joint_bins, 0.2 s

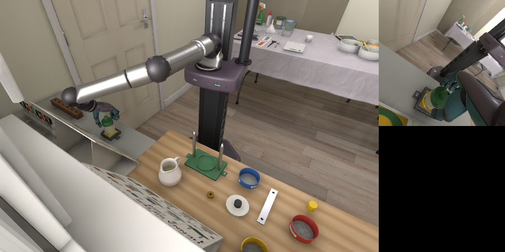R joints 15 88 -67 44 45 102 136, 475 -363 91, -1 0 -100, -98 19 0, 60, tips 15 9 125, 21 84 126, 4 84 126, -13 84 121, -28 85 109. Torso joints 719. Base. Camera 1053 343 771, -69 -31 -66, -41 91 0

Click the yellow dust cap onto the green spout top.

123 121 122 134 124 130 116 135 128 130 128 127 125 128 128 125 128 128 128 128 128 128 128 129 128 128 128
